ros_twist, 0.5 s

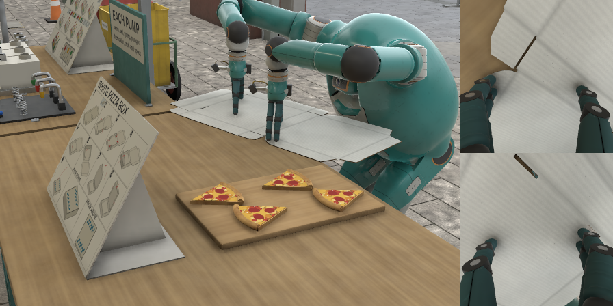R 440 -182 20, -1 -5 -100, -48 -88 5, 126, tips 0 -74 146, 12 74 147, -12 74 147. L 440 87 19, -2 -3 -100, -60 -80 3, 126, tips 0 75 146, 12 -72 147, -12 -73 147. Base. Camera 1320 1634 647, -40 -84 -37, -90 43 0

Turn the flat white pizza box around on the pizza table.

right_twist: {linear: {x: -0.035, y: -0.092, z: 0.001}, angular: {x: 0.00, y: 0.01, z: -0.56}}
right_gripper: {position: 0.116}
right_thumb: {thumb_x: 0.000, thumb_y: 0.000, thumb_z: 0.000}
right_index: {index_x: 0.000, index_y: 0.000, index_z: 0.000}
right_middle: {middle_x: 0.000, middle_y: 0.000, middle_z: 0.000}
left_twist: {linear: {x: 0.113, y: -0.116, z: 0.002}, angular: {x: -0.01, y: 0.00, z: -0.57}}
left_gripper: {position: 0.113}
left_thumb: {thumb_x: 0.000, thumb_y: 0.000, thumb_z: 0.000}
left_index: {index_x: 0.000, index_y: -0.002, index_z: -0.001}
left_middle: {middle_x: 0.000, middle_y: 0.000, middle_z: 0.000}
cmd_vel: {linear: {x: 0.000, y: 0.000}, angular: {z: 0.000}}
